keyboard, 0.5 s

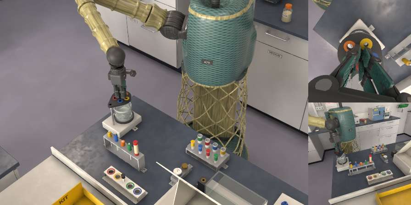R -228 1358 1589, 0 100 -1, -24 -1 -97, 8. Base. Camera 1556, -3 67 74, 100 5 0

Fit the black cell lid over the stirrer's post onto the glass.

> d1 f29 x8
